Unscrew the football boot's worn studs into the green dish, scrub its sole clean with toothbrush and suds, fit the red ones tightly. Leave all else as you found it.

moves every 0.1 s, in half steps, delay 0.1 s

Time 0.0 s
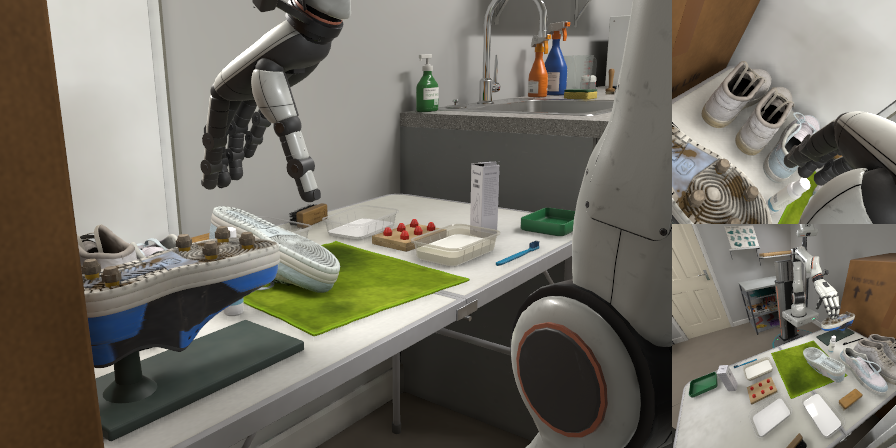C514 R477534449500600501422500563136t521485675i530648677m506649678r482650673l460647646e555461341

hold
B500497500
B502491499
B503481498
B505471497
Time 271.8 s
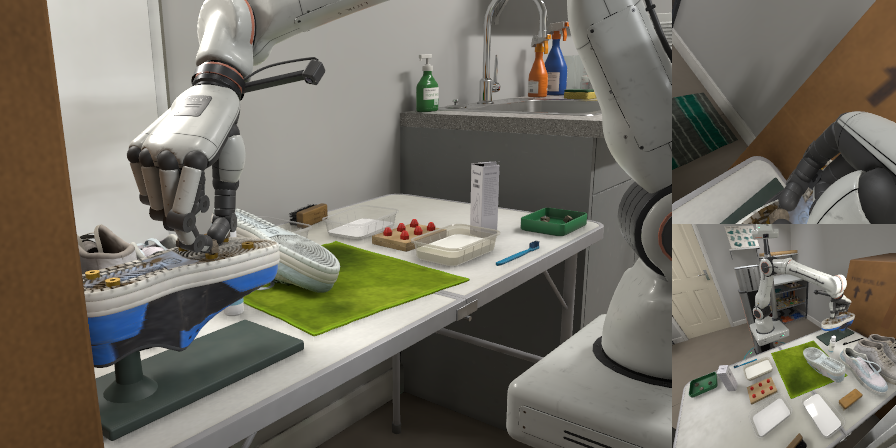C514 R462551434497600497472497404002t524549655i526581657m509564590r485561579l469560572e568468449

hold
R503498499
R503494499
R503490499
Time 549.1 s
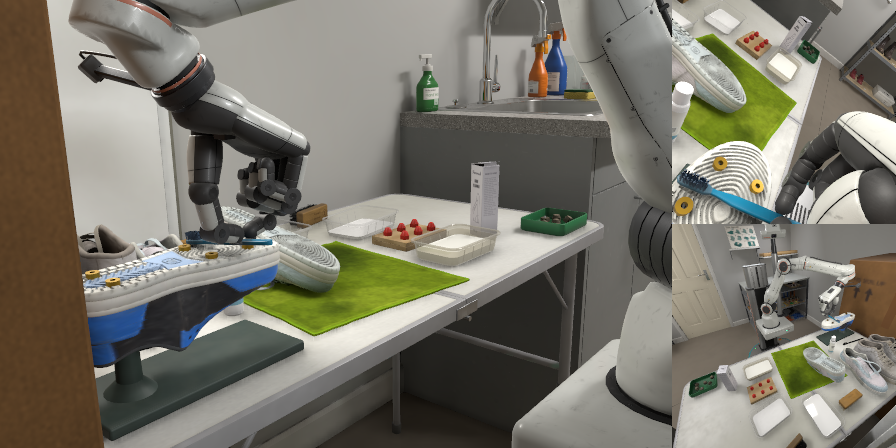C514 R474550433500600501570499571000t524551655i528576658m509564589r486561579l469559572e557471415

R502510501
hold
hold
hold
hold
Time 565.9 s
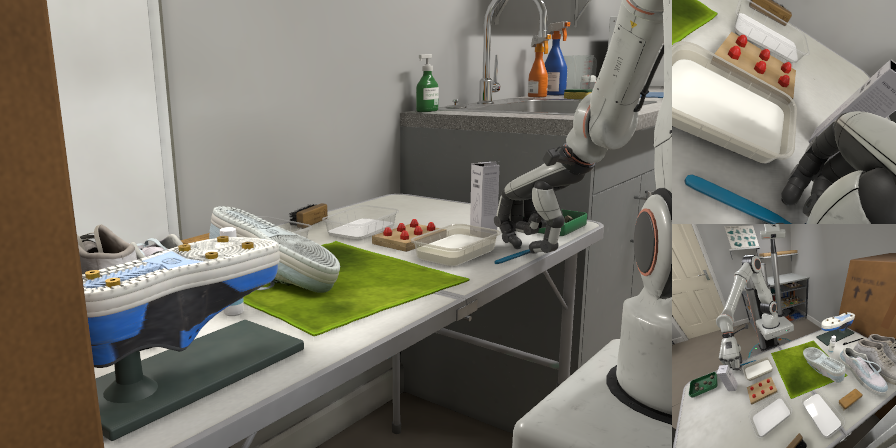C514 R591590552499600500447500585009t524545655i525589657m509562605r486557593l469556584e603464445

R501468498
R500456500
R500446500
R499456497
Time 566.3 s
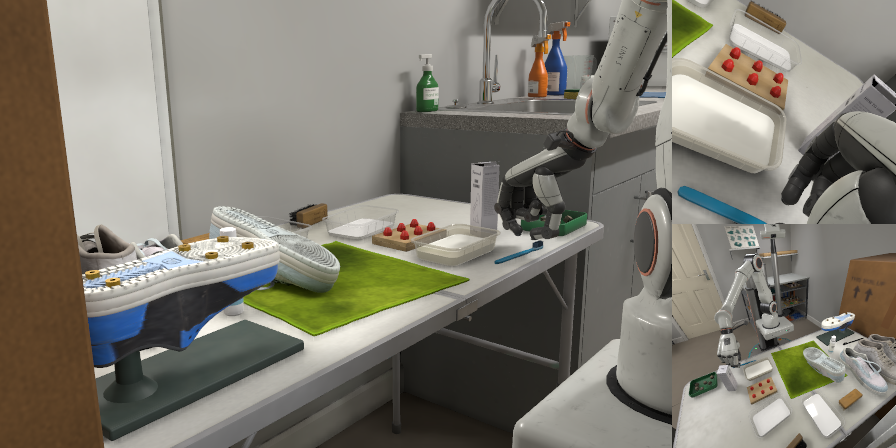C514 R591582552499600500447499585009t524545655i525589657m509562605r486557594l470555585e602463441

R499476497
hold
hold
R498470499500498500500
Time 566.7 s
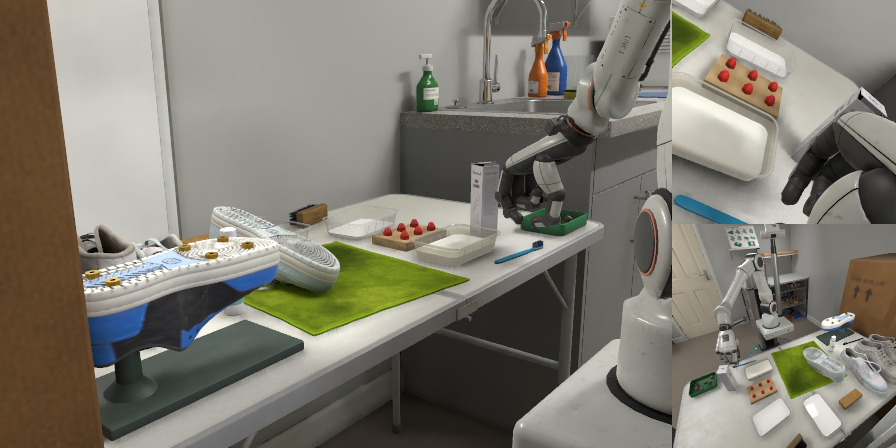C514 R591578551499600500447500585009t524545655i525589657m509562605r486557594l470555585e602462438

R488444497500492500500
R449452483500470500500
R408484474498446499500
R385502492499430497500
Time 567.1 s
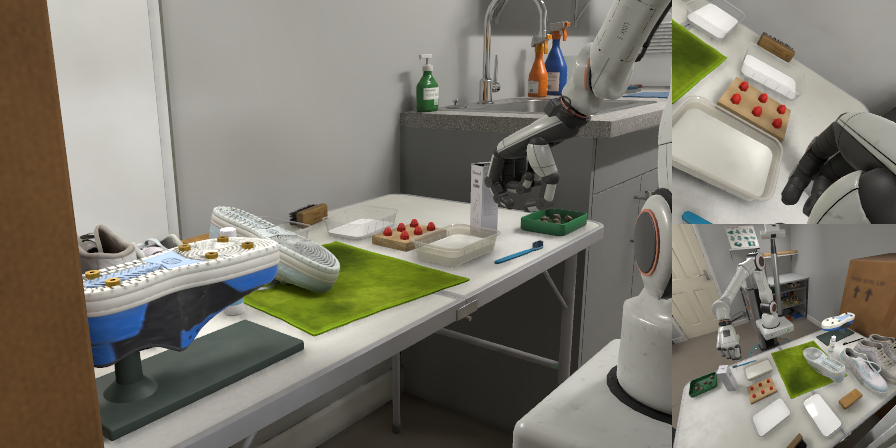C514 R581570549500600500430500571009t524545655i525589657m509562605r486557594l470555585e601462436

R386510521500424500500
R397512549499426502500
R413510569498434503500
R425508571498442503500
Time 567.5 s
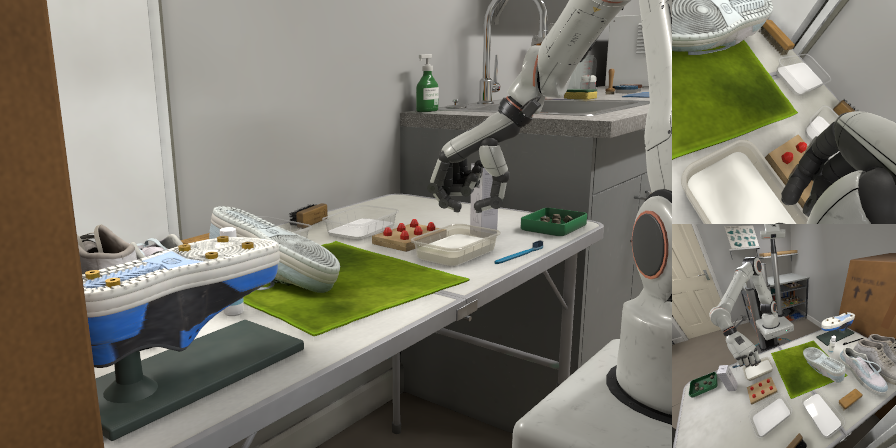C514 R559571558502600500403502525009t524545655i525589657m509562605r486557594l470555585e597470459

R434508565501450503500
R440506559501454503500
R444504557501456503500
R451504549501462503500
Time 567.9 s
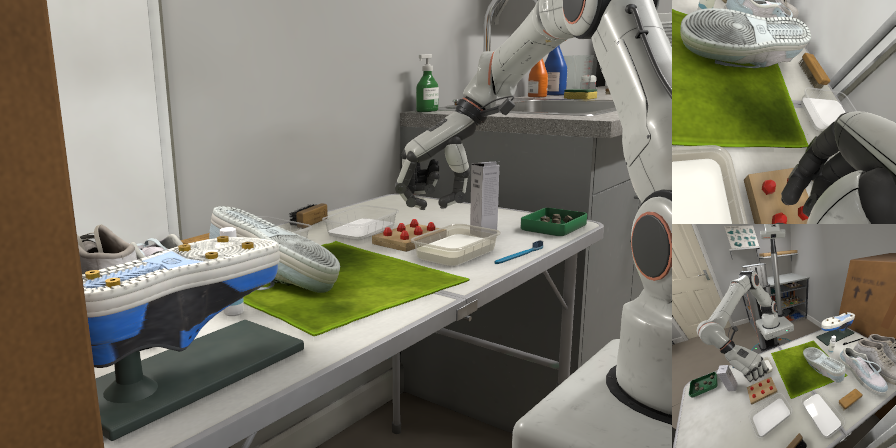C514 R546573572502600500401502488009t524545655i525589657m509562605r486557594l470555585e591486481

R463504534501472503500
R483502516
R496498502502498501500
hold
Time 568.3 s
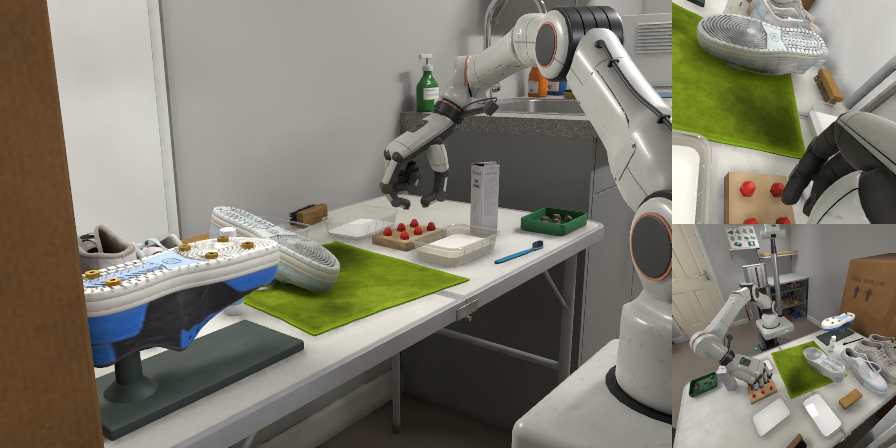C514 R541573577501600500403501475009t524545655i525589657m509562605r486557594l470555585e588496489

hold
hold
R502518492
R503538488
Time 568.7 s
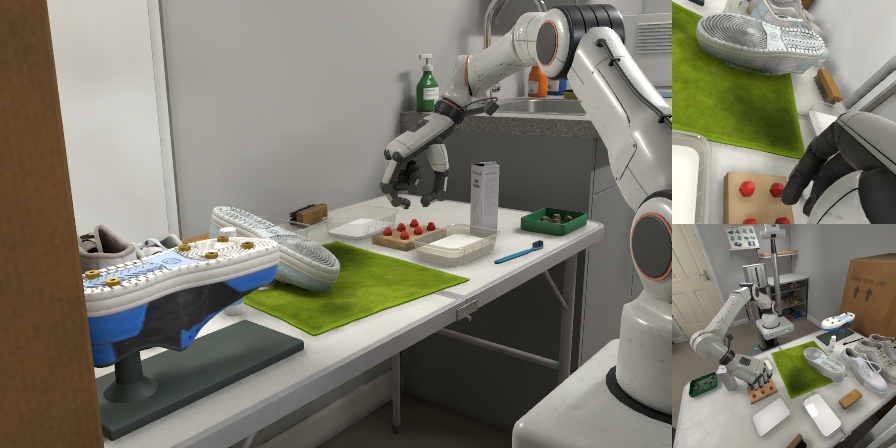C514 R541574577501600501403501476009t524545655i525589657m509562605r486557594l470555585e588495489

R503544488
R502540492
R503532495
R502526497
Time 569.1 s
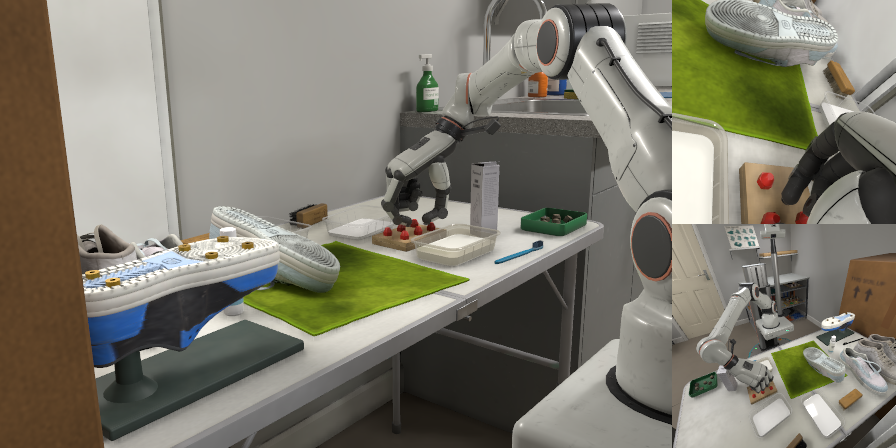C514 R542584575501600500403501476009t524545655i525589657m509562605r486557594l470555585e588495489

R501512498
hold
hold
hold
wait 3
